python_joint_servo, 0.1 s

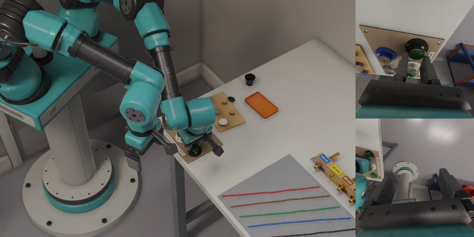R joints -4 33 84 -22 66 13, 675 -320 257, 0 0 -100, 0 -100 0, 94. L joints -28 68 69 -17 69 14, 668 -74 38, -23 11 -97, -44 -90 0, 27. Camera 1308 -1092 1499, -37 55 -75, 85 53 -3
right.servo_j([-0.066, 0.583, 1.458, -0.384, 1.153, 0.232])
right.gripper.move(0.094)
left.servo_j([-0.487, 1.192, 1.202, -0.299, 1.205, 0.252])
left.gripper.move(0.027)

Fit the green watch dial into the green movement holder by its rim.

left.servo_j([-0.488, 1.189, 1.201, -0.298, 1.209, 0.252])
left.gripper.move(0.020)
